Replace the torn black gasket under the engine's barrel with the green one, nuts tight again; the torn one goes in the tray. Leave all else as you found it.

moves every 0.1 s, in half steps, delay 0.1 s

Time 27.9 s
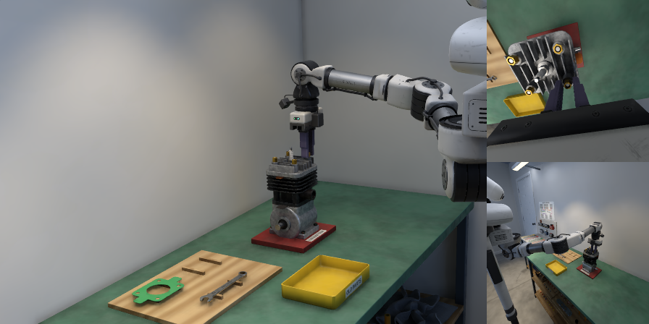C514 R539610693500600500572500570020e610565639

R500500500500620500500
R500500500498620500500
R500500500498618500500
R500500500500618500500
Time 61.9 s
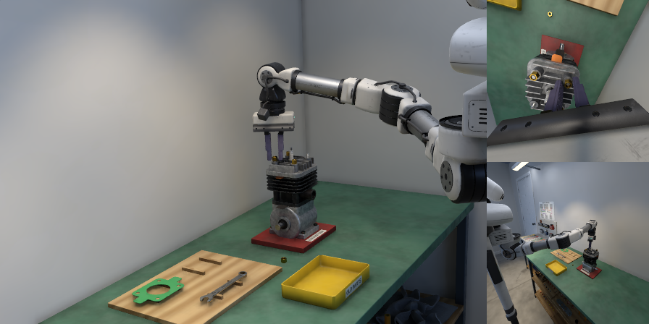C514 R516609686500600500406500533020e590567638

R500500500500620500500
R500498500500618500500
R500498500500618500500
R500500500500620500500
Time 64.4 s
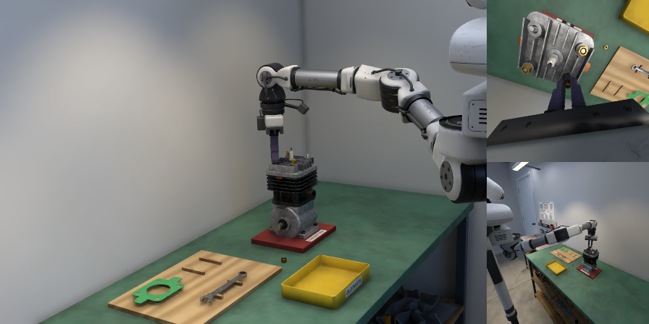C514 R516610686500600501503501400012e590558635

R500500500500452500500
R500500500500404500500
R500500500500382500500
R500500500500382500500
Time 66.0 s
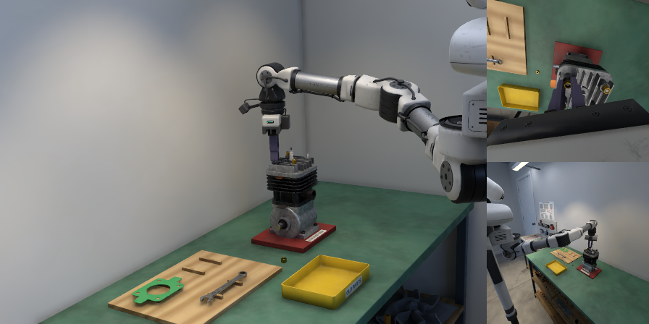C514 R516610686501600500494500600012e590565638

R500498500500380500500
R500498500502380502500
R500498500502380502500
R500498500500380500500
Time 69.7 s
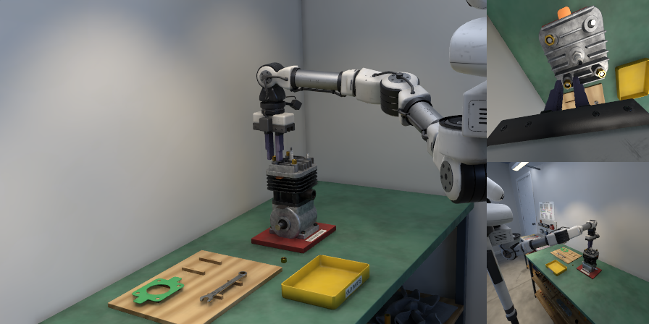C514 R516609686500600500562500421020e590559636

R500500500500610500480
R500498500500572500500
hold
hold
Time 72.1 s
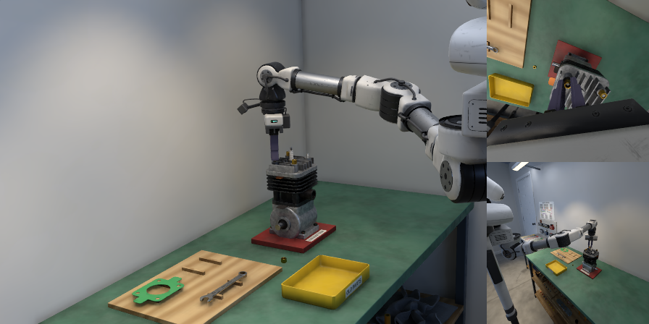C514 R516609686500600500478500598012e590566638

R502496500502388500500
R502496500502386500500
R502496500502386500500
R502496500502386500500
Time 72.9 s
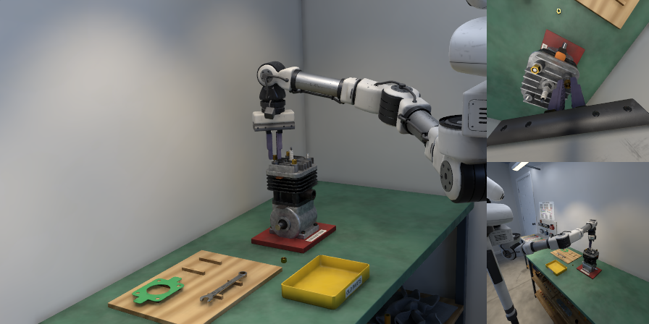C514 R516608686500600500403500475012e590567638

hold
hold
R502466498500514500500
R505438490500530500500
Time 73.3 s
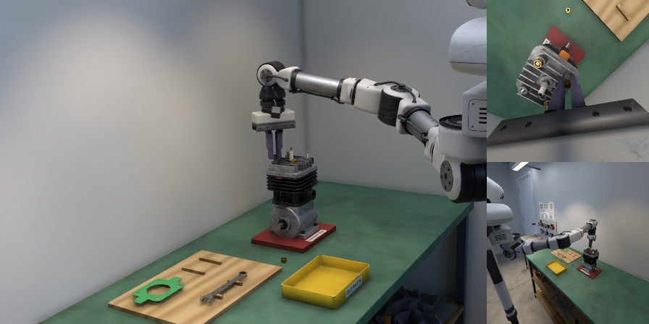C514 R516608686500600500404500472012e590566638

R518444450500542500500
R534474409500550500500
R546492384500554500500
R550500375498556500500
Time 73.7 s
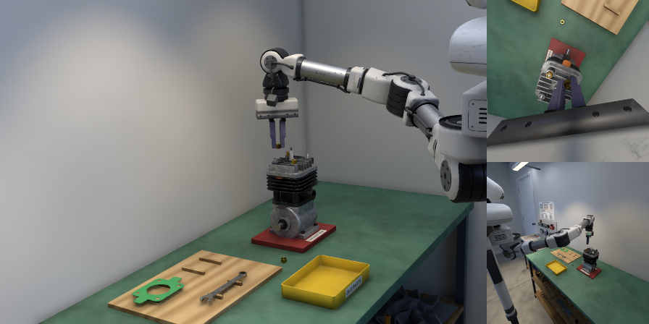C514 R521599673500600501400500504012e604561638

R546508380496556498500
R541520390496554498500
R535542411498554500500
R526564432498556500500
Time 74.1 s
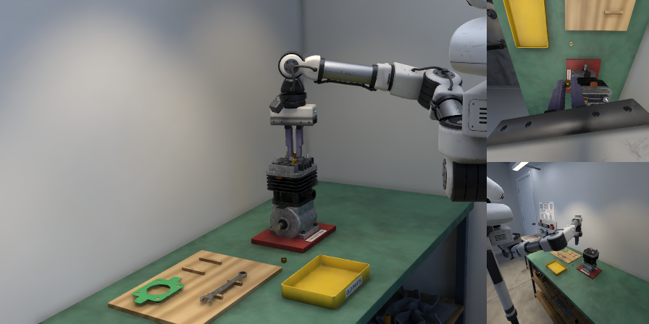C514 R530601650500600501409500542012e618559637

R515590459498556500500
R506612479498554500500
R503626492498554500500
R502630498500554500500
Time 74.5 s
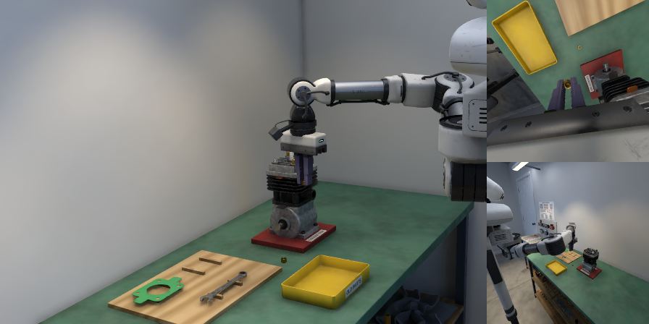C514 R532622642501600500433500575012e622565638

R500630500500554500500
R500630500500554500500
R500632502500556502500
R500626500500552502500
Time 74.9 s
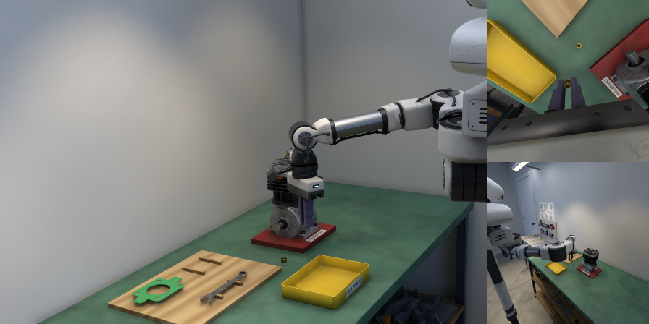C514 R533650642501600500468500595012e621577640

R500598500500538500500
R500564500502522500500e490538503
R500534500
R500516500500502500500
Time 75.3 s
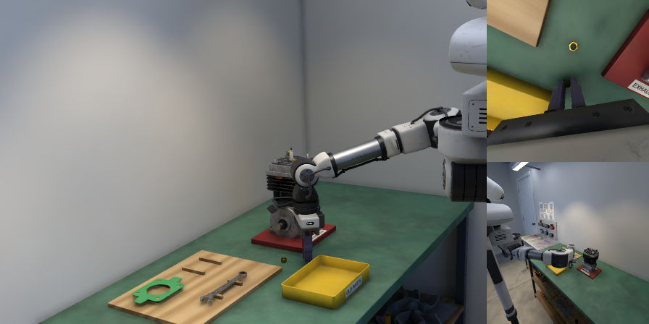C514 R533669642501600500492500600012e619585641

hold
hold
R500508500500500500510
hold
hold
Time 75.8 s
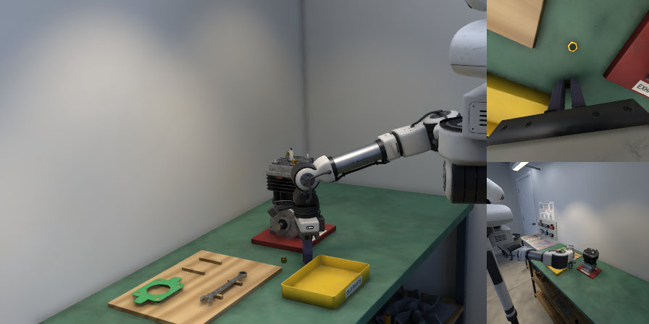C514 R533669642500600501492500600012e619585641

hold
hold
R498504502
R498500502500502500500
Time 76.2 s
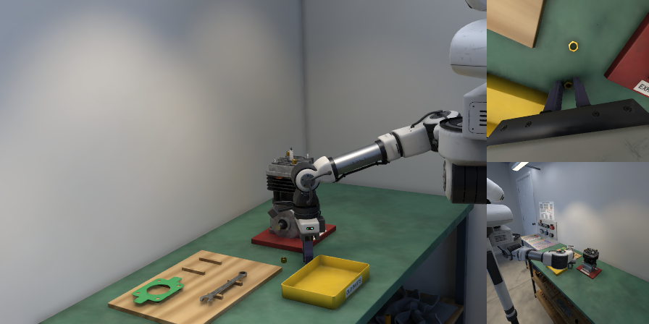C514 R533669642501600500492500600022e619586641

R498486502500512500500
R498464502498526500500
R500426500498550500500
R502394500500572500500
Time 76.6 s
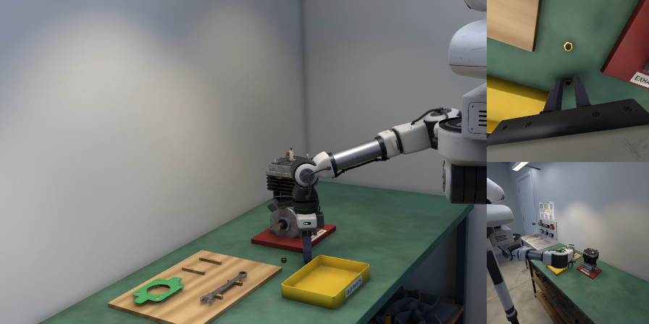C514 R532661642500600500513500599022e620582641

R500376500500586500500
R500372500500592500500
R500370500500594500500
R500370500500594498500
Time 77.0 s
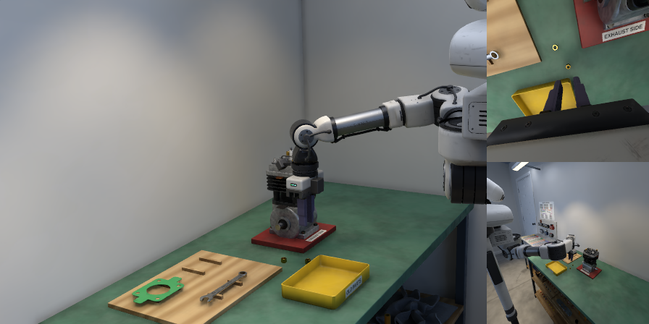C514 R533634642500600501570500571022e622566638

R500370500498594498500e501446484
R498374504498594500504e499466488
R498388518500594500500e493478493
R495406537500594498500e483472491
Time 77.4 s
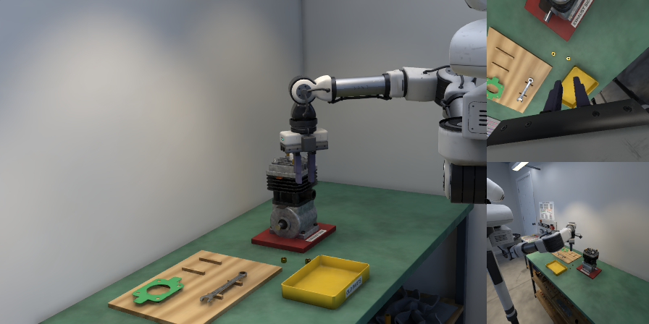C514 R532608643500600500600500510025e622556635

R491432563500594498500e477468490
R489456587500596500500e470486499
R489478609500594500500e461510509
R488496619500592500500e451516512
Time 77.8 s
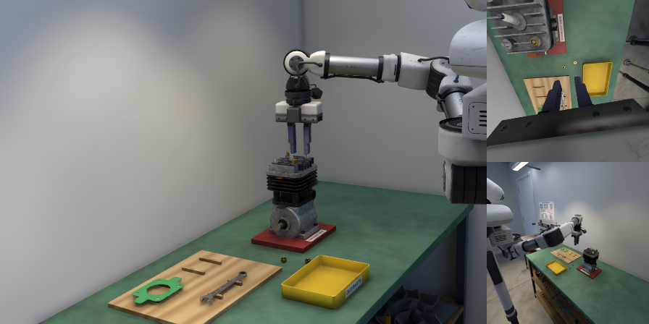C514 R531597660500600500583500444026e615553634

R489516605500584500500
R491530579502570500500
R496524545502542500500
R497510516
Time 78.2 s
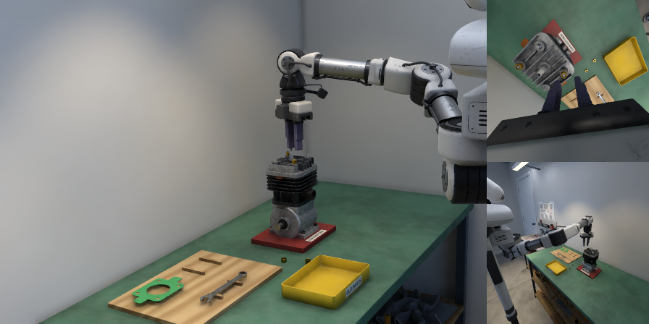C514 R529601677500600500546499411026e607556636

hold
hold
R500518500500498500497
R500534500500498500497
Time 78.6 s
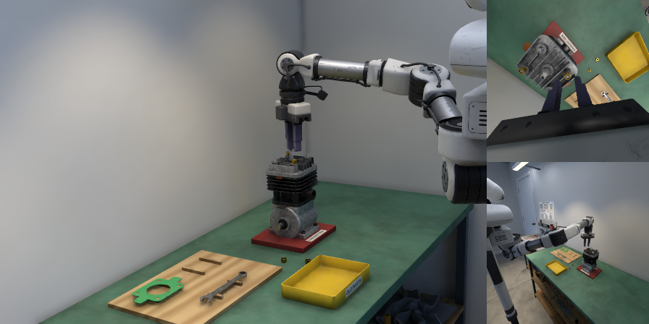C514 R529602678500600500545500411026e608556636

R500540500
R500534500
R500526500
R500516500
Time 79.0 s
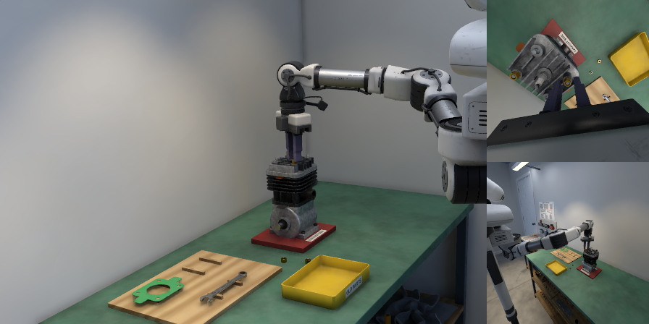C514 R529609678500600500546500411023e609559637

hold
R500502500
R500500500500500500477
hold
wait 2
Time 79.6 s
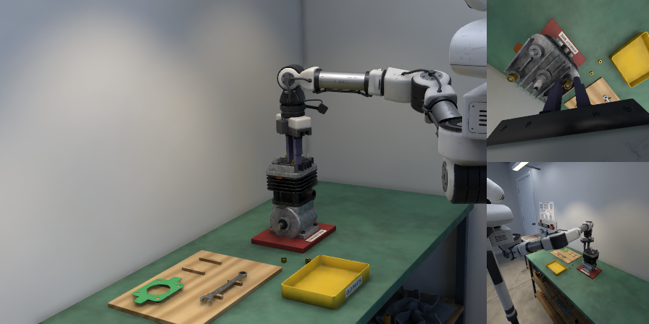C514 R529610678500600500546500411023e609560637

hold
hold
R500500498500498500500
R500500498500484500500
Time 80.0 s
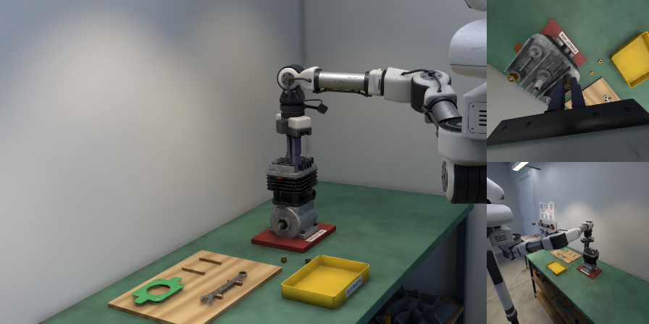C514 R529610678500600500546500411012e609560637

R500500498500470500500
R500500498500462500500
R500500498500464500500
R500500498500476500500
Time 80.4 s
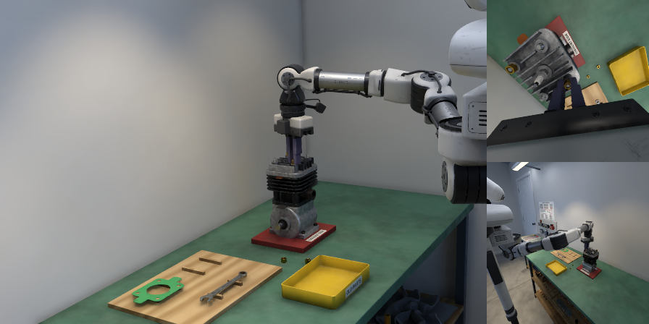C514 R529610678500600500565500424012e609561638

hold
hold
R500500498500452500500
R500500498500404500500
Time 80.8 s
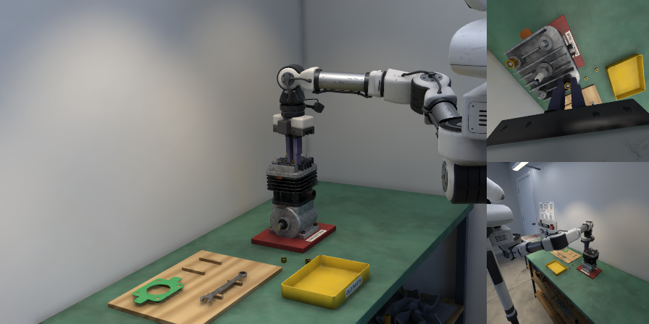C514 R529610678500600500576500436012e609561638

R500500498500384500500
R500500498500384500500
R500500498500384500500
R500500498500382500500
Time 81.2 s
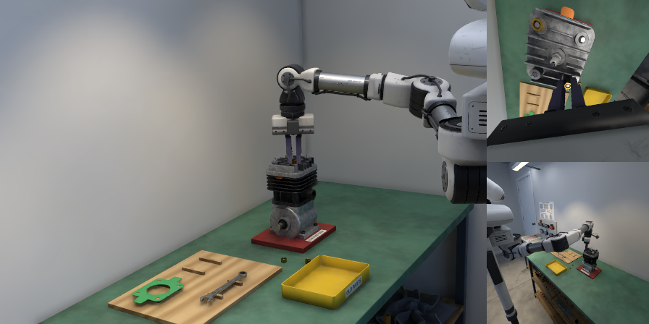C514 R529610678500600500599500513012e609564639

R502500498500382500500
R502500498500384500500
R502500498500384500500
R502500498500382500500
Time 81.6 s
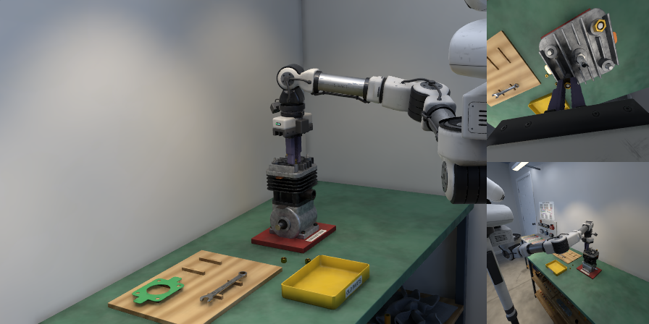C514 R529610678501600500556500583012e608567639

R502500498500382500500
R502500500500384500500
R502500500500384500500
R502500500500384500500
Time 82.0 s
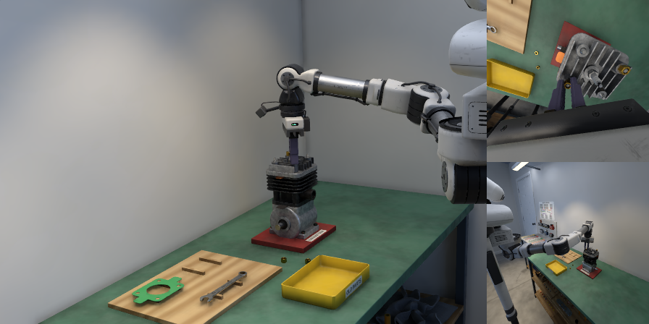C514 R528610678501600500475500597012e608569640

R502500500500384500500
R502500500500384500500
R502500500500384500500
R502500500500384502500e506490498
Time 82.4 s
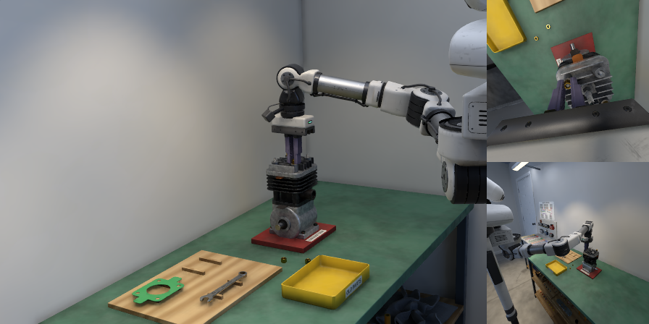C514 R529610678501600500411501545012e608571640

R502500500500384502500
R502500500502384500500
R500500500502384500500
R500500500500392500510
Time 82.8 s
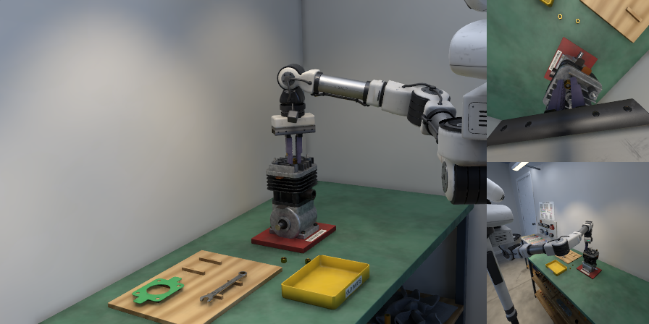C514 R529610678500600500407500463012e608570640

R500500500500432500508
R500500500500474500500
hold
hold
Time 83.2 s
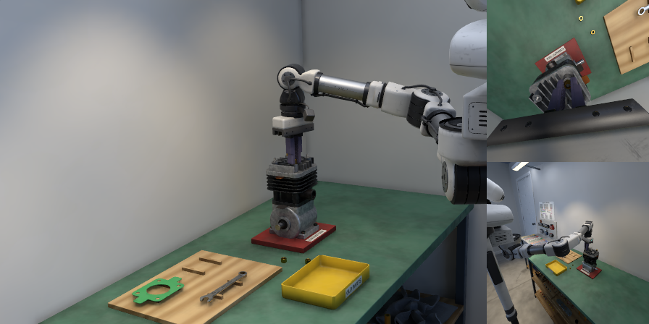C514 R529610678500600500423500436020e608571640

hold
R500500500500508500500
R500500500500548500500
R500500500500592500500
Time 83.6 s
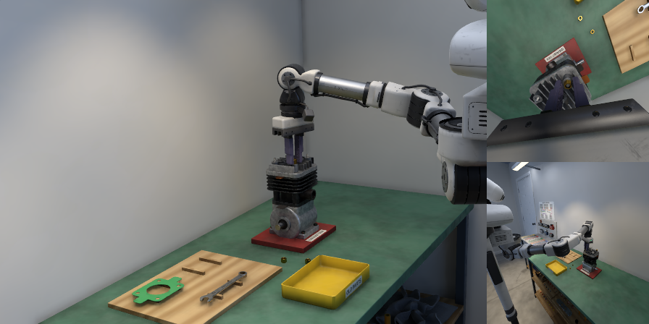C514 R529610678500600500415500448020e608571640

R500500500500616500500
R500500500500620500500
R500500500500620500500
R500498500500618500500
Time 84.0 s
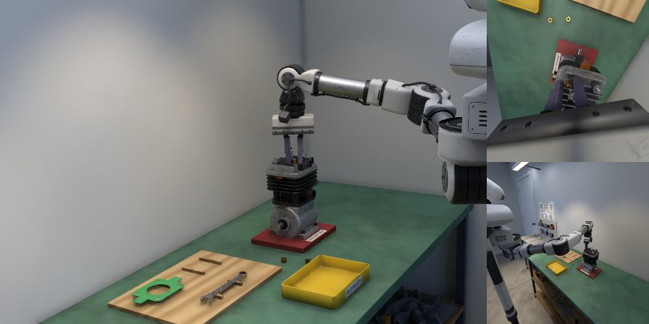C514 R529610678501600500405501530020e608568640

R500500500498620500500
R500500500498620502500
R500500500500620500500
R502500500500620500500
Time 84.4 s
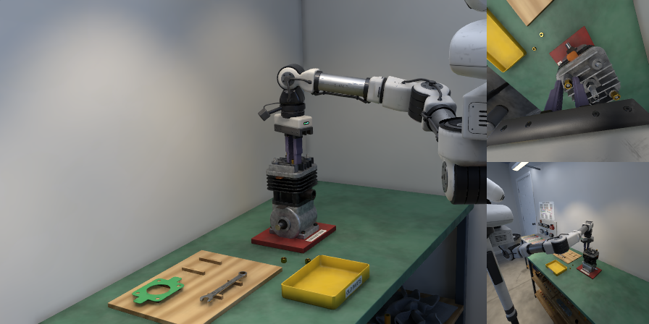C514 R529610678500600500462500592020e609566639

R500500500500618500500
R500500502500618500500
R500500500500620500500
R500500500500620500500
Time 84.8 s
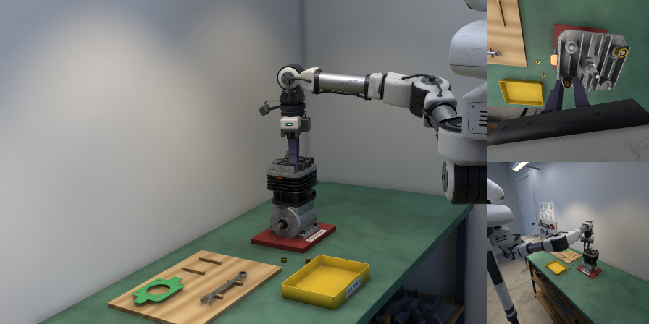C514 R529610678501600500546500589020e609563638

R500500500500620500500
R500500500500620500500
R500500500500620500500
R500500500500618500500
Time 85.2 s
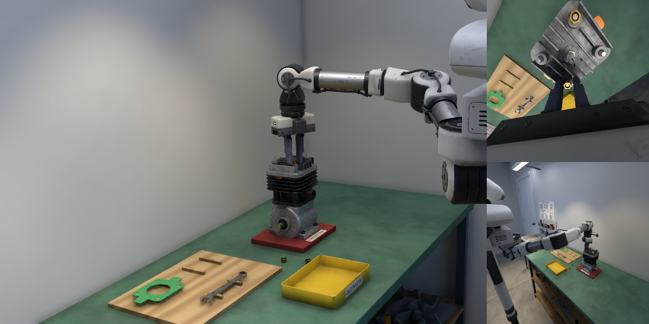C514 R529610678501600500598499521020e609559637

R498500500500618500500
R498500498500620502500
R500498500500620500500e502502500
R502500500498620500500
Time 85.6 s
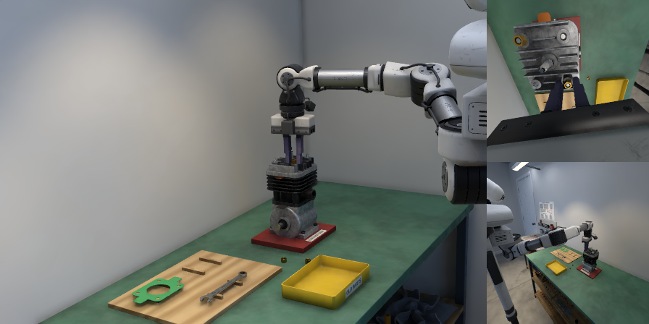C514 R529610678501600501579500439020e608556636

R500502500498620500500
R500500500500612500480
R500498500500570500500
R500500500500526500500
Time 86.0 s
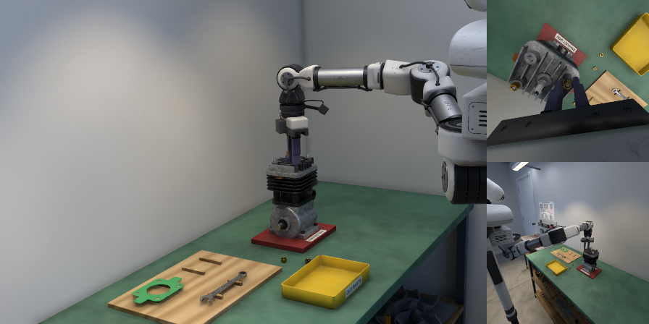C514 R529610678501600500518500402020e608553635

hold
R500500500500500500500
hold
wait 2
R500500500500452500500
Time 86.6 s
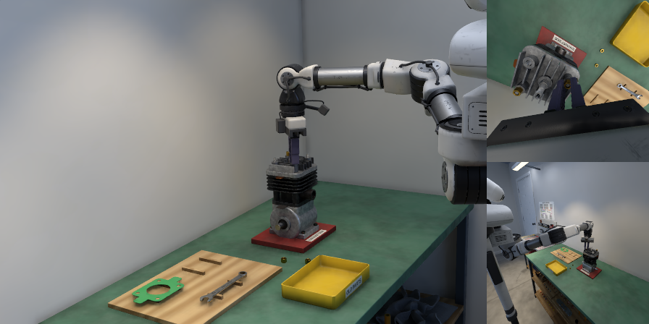C514 R529610678500600500516500401012e608553635

R500500500500402500500
R500500500500382500500
R500500500500382500500
R500500500500380500500
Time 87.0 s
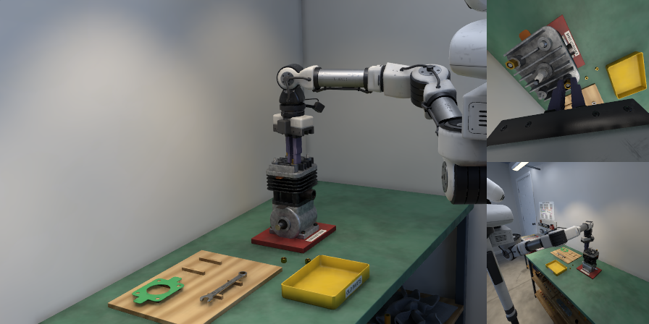C514 R529610678501600500581500441012e608557636

R500500500500380500500
R500500498500380500500
R500500498500380500500
R500500500500382500500
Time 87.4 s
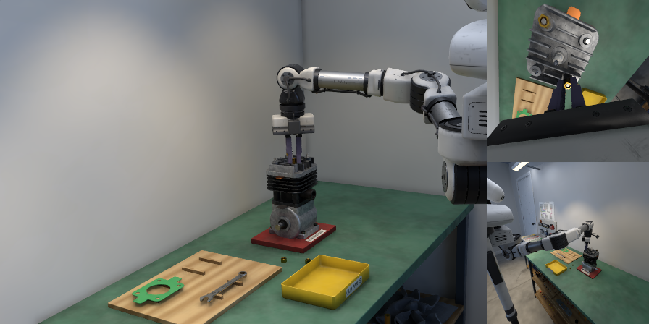C514 R529610678501600500597499524012e609561638

R500500500500382500500
R500500500500380500500
R500498500500380500500
R500498500500380502500
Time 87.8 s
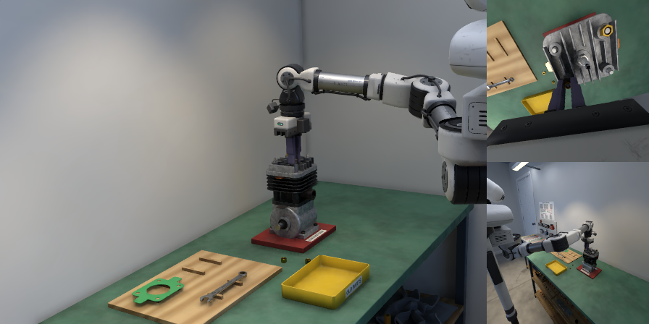C514 R529610678501600500544500590012e608564639

R502498500500380502500
R502498500500380500500
R500498500502382500500
R500498500502382500500
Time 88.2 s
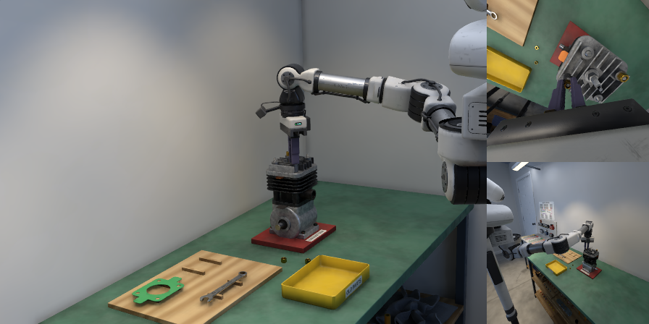C514 R529610678501600500460500592012e608567639

R500498500500380500500
R502498500500380500500
R502498500500380500500
R500498500500380500500
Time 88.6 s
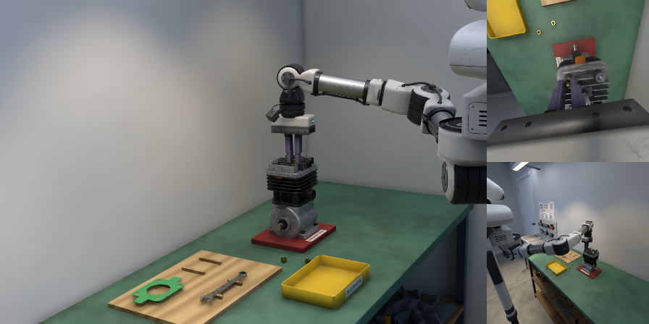C514 R529610678500600500404500528012e608569640

R500498500500380500500
R500498500502380500500
R500498500502388500510
R500498500500430500508
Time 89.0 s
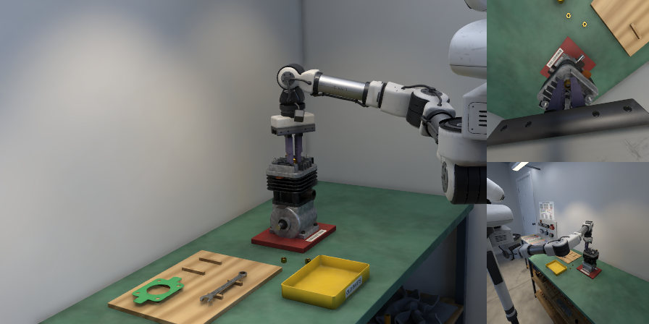C514 R529610678501600500416501446012e608571640

R500498500500474500500
hold
hold
R500502500500500500500
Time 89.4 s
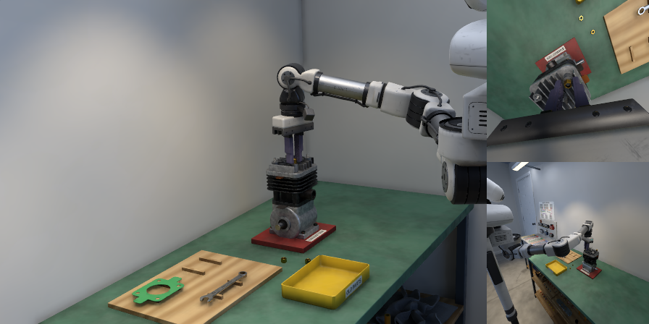C514 R529610678500600500423501437020e608571640

R500502500500508500500
R500502500500548500500e504482496
R500500500500592500500
R500498500500616500500e503474494
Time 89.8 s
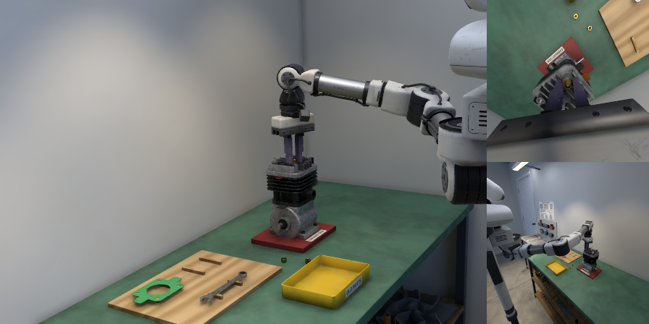C514 R529610678501600501406501466020e608569640

R500500500498620500500
R500500500498620502500
R500500500500618500500
R502500500500618500500
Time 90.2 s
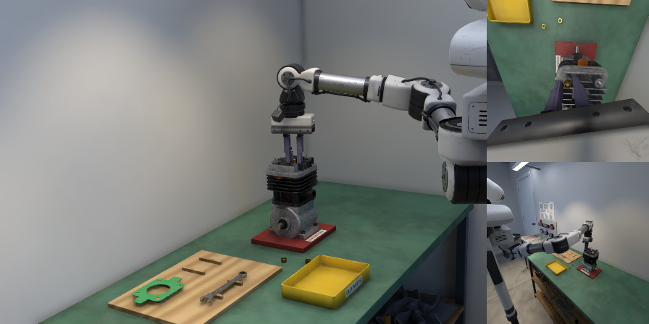C514 R529610678501600500413500550020e609565639

R500500500500620500500
R500500500500620500500
R500500500500620500500e500494498
R500500500500620500500
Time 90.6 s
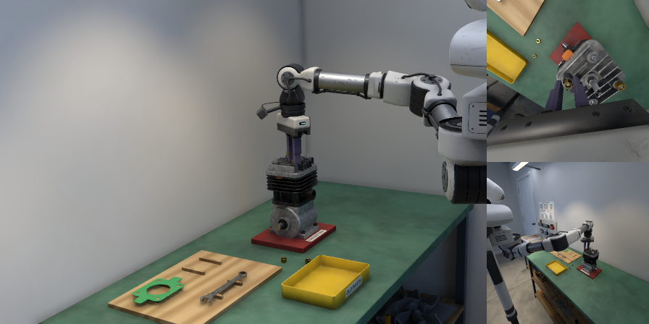C514 R529610678501600500482500598020e609562638

R500500500500620500500
R500500500500620500500
R500500500500618500500
R500500500500618502500
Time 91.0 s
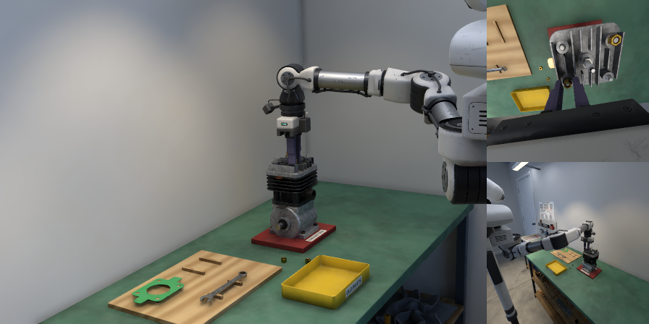C514 R529610678501600500564499577020e609559637

R500498500500620500500
R500500500500620500500
R498500500500620500500
R500500500498620500500e500496498
